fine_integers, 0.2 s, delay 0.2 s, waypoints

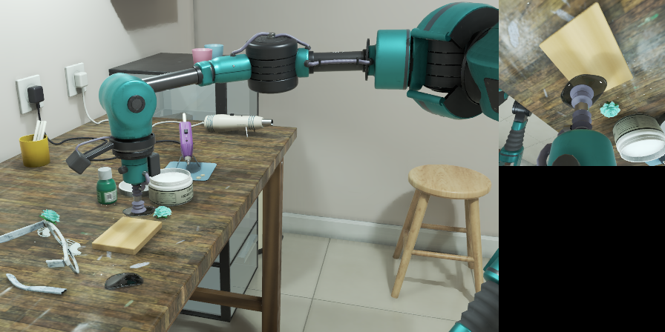R 586 -339 48, -1 0 -100, 43 -90 0, 0. Camera 807 425 406, -46 -82 -34, -87 49 0
58584,-33889,4807,-30612,-6915,77,0

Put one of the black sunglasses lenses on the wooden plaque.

58779,-36160,3762,-31423,62,13,0
